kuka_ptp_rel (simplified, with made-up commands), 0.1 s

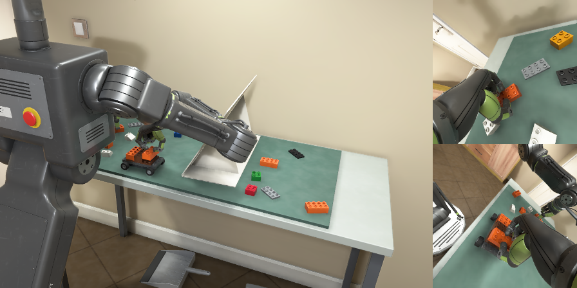R joints 46 44 -63 113 80 -65 -37, 365 -81 80, 1 0 -100, -4 100 0, 8, tips 18 31 107, 18 62 108, 7 45 63, -10 43 56, -22 41 51. L joints 43 21 -49 81 7 -96 85, 566 209 31, -1 0 -100, -65 -76 1, 11, tips 18 -28 106, 17 -66 108, 6 -43 74, -10 -41 66, -21 -39 60. Torso joints 459. Base. Camera -619 -677 693, 84 30 -45, 36 -93 4

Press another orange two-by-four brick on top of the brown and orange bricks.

R: PTP_REL {A1 -0.23, A2 -0.15, A3 -0.14, A4 -0.24, A5 -0.24, A6 0.23, A7 -0.17}
R: GRIP(0.0)
R: SET_thumb({thumb_x 0.1, thumb_y 1.0, thumb_z 0.0})
L: PTP_REL {A1 -0.11, A2 -0.03, A3 -0.03, A4 -0.12, A5 -0.08, A6 0.18, A7 0.06}
L: GRIP(11.4)
